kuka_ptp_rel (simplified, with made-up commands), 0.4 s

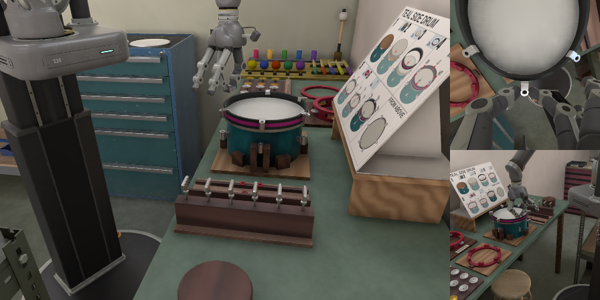R joints -96 38 -45 118 22 47 107, 318 383 180, 6 -7 -100, 2 -100 7, 11, tips 0 -19 176, 30 109 168, 0 15 178, -30 109 168. Torso joints 891. Base. Camera 954 -342 468, -59 65 -47, 75 66 -2

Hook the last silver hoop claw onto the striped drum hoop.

PTP_REL {A1 0.26, A2 0.47, A3 0.42, A4 -0.10, A5 0.53, A6 -0.39, A7 -0.07}
GRIP(0.0)
